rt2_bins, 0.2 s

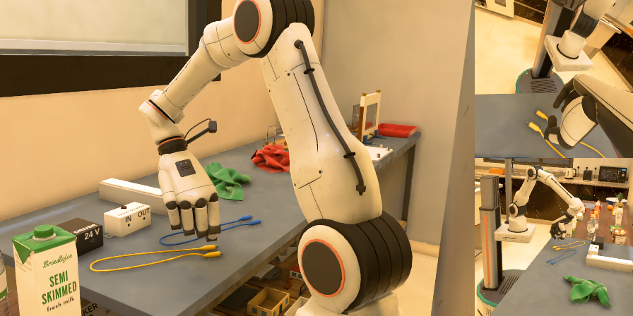R 420 -263 58, -1 -20 -98, -75 65 -13, 10, tips 24 45 155, 25 89 157, 9 62 105, -14 57 94, -31 55 85. Base. Camera -10 569 456, 38 -90 -23, -92 -39 2

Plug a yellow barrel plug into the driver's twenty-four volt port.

0 129 127 113 128 128 128 237 128 128 128 128 128 128 128 128 128 128 128 128 128 128 128 128 128 128
